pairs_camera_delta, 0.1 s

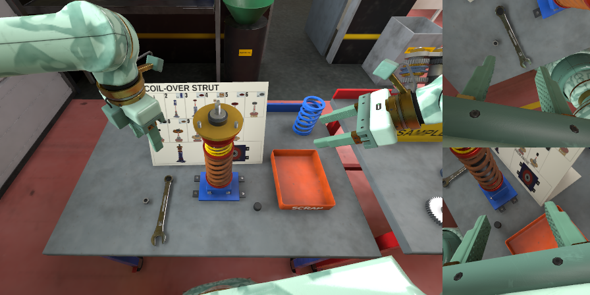R 233 -39 443, -64 18 75, 42 -73 54, 70. L -161 -20 430, 0 59 81, 78 50 -37, 52. Base. Head -10 53. Camera 644, 0 -60 -80

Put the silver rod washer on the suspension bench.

R: position x=+0 y=+0 z=+0 | L: position x=+18 y=-25 z=-25 rotation rx=-0.3 ry=-5.7 rz=-7.5 | base forward=+0 left=+0 turn_left=+0.0 | head pan=+0.1 tilt=+0.1
